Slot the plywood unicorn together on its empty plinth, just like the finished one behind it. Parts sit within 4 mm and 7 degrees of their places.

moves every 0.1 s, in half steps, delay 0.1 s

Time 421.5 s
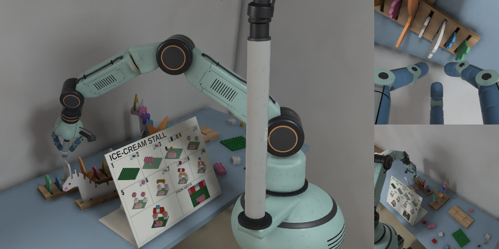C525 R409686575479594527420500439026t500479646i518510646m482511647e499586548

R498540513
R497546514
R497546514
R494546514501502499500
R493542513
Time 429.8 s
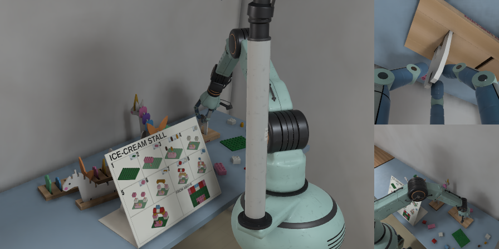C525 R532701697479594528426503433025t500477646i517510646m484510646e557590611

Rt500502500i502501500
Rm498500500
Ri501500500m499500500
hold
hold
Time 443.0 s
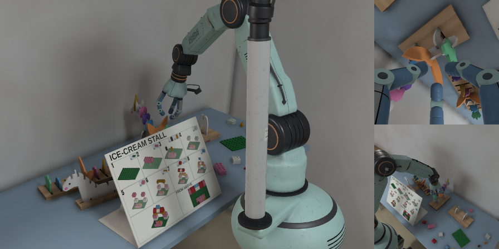C525 R490671629482598506475501403027t500478646i518510646m482511646e545555572

R444504427497466491500
R442506428497464491500
R442508428497464494500
R441510427497464494500
R441510427499464493500
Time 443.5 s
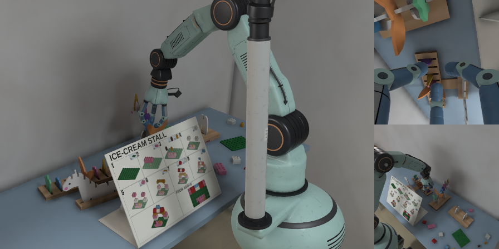C525 R476672611487599500505501400027t500478646i518510646m482511646e537557566

R439512425500464492500
R438514426500466492500
R435518421500466492500
R434520419502466493500
R434522419500470494500
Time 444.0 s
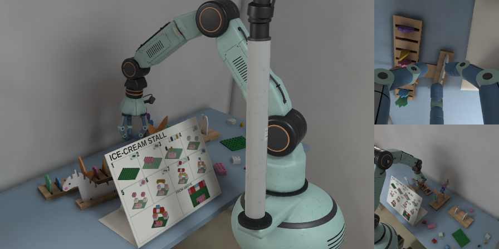C525 R457677588497600498540500409027t500478646i518510646m482511646e525562560

R432524421500472494500
R434524422502474496500
R434526422502478496500
R437530425501482499500
R441532432501486499500
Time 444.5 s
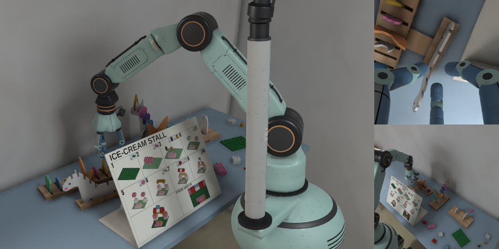C525 R440685566502600500559499419027t500478646i518510646m482511646e511571553

R456532448
R471532467
R488520484
R496506496
R500500500
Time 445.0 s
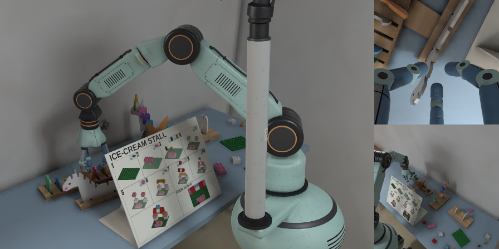C525 R434690560502600500560499420027t500478646i518510646m482511646e505578549

hold
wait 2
R500514500
R501532499
R501544499501500501500
R500546500
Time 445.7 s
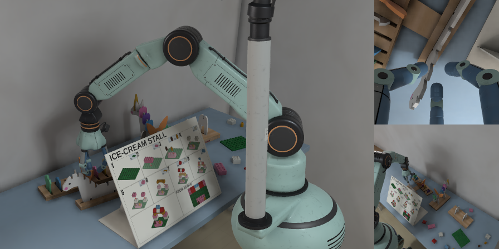C525 R434695560502600500560499420027t500478646i518510646m482511646e503580549

R501548499
R501548501
R501544501501500501500
R500536500t500504500i496498500m504498500
R500526500
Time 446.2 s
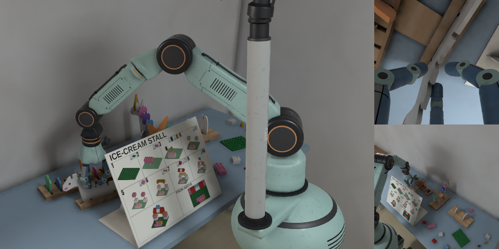C525 R435708560501600501560500420025t500479646i518510646m482511646e499587550

R500516500t500504500m504497500
Rt500504500i496498500m504497500
R500502500t500504500i496498500m504497500
Rt500504500i496498500m504498500
Rt500504500i496498500m505498500
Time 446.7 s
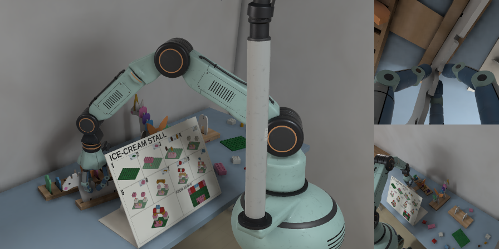C525 R435710560501600501560500420012t500486646i512507646m488507647e498588550

Rt500505500i496498500m505497500
Rt500499500i496497500m505497500
Ri500499500m505496500
Rt500507497i494496497m507495496
Rt500519491i481489486m519488485
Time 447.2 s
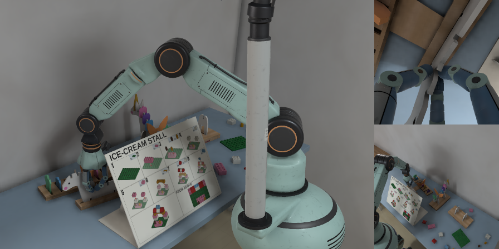C525 R435710560501600501560500420006t500485647i509505647m493505648e498588550

Rt500528483i470483474m529482472
R500498500t500529480i469481470m531480468
R500488500
R501474501t500528481m530480470
R503458511
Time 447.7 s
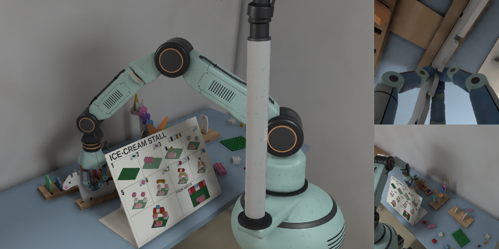C525 R435708560501600501560501420001t500489646i506505645m496505646e499586550

R506446527500502500500
R513438548500510500500
R518436565500518500500
R522436575499526499500
R528438581499532499500
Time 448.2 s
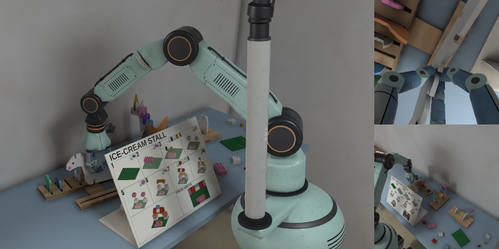C525 R438691574500600501549500413000t500489646i506505645m496505646e507577556

R531444581500534500500
R533446584500538500500
R533448584501544499500
R536450584501548499500
R538452583500548500500
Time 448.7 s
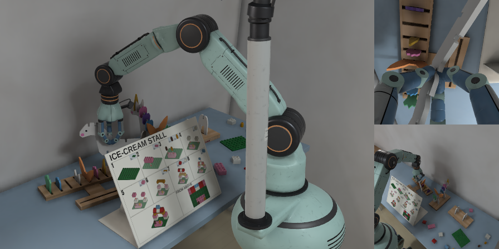C525 R446678595501600500517500401000t500489646i506505645m496505646e516571564

R542454584500552500500
R543456583500554500500
R546458583500558500500
R548460582501558499500
R549460583501558499500
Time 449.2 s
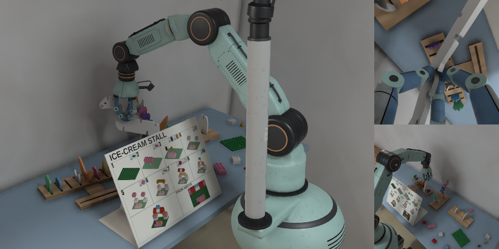C525 R458665618500600500466500406000t500489646i506505645m496505646e524568572

R552464583500560500500
R553466582500562500500
R556468582501562499500
R558470581501562499500
R562472582500564500500
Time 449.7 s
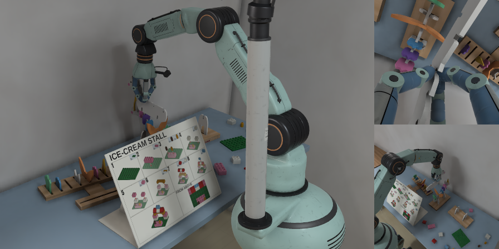C525 R473656641501600500420500441000t500489646i506505645m496505646e531569581

R562474579500562500500
R565478579501560499500
R568482579501560499500
R569486578501558499500
R569490575500556500500
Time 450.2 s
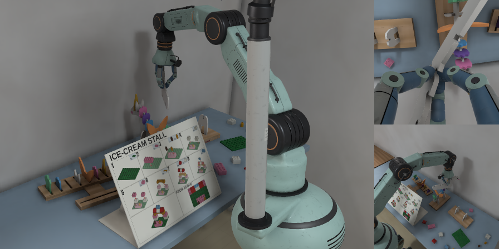C525 R491650663501600499400501495000t500489646i506505645m496505646e538574592

R573496574500554500500
R575502572501552499500
R575512570501550499500
R575520567503544500500
R574532562503540500500
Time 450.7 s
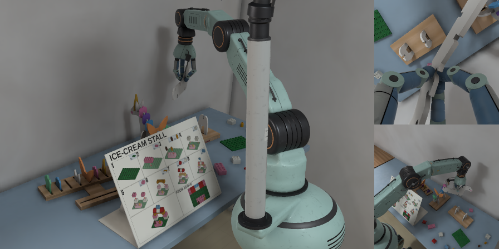C525 R513651685501600500412501547000t500489646i506505645m496505646e546585604

R572546558500540500500
R564564550500536500500
R551576539501528499500
R538584525501522499500
R525588518500516500500
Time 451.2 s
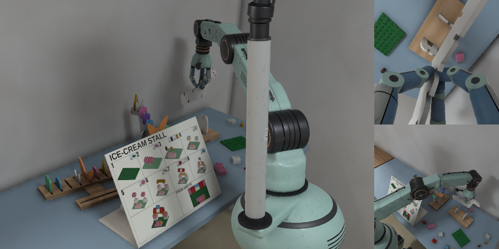C525 R529669697501600499430501571000t500489646i506505645m496505646e552598614

R512572510500508500500
R504554504
R500530500
hold
hold
